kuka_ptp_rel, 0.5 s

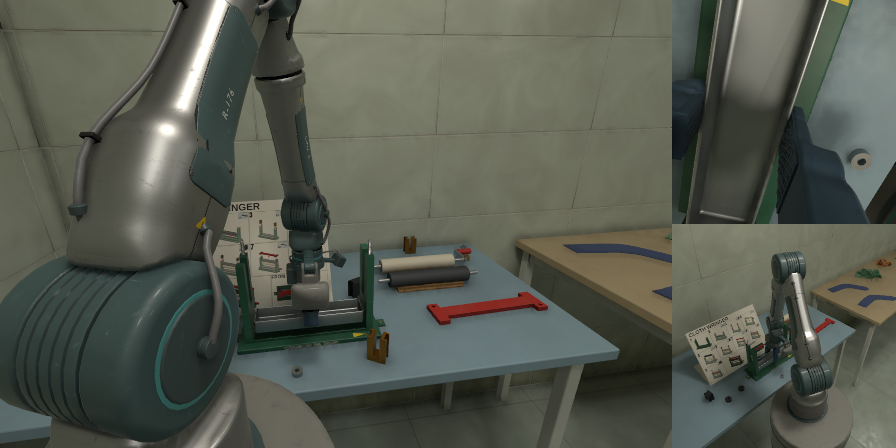R joints 10 31 131 0 18 -112, 424 -68 55, 0 0 -100, -98 -21 0, 55. Torso joints 197. Base. Camera -156 -179 481, 94 8 -33, 8 -100 -2

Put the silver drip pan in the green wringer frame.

PTP_REL {A1 -0.29, A2 1.71, A3 -0.42, A4 -0.02, A5 -1.27, A6 0.32}
GRIP(45.3)
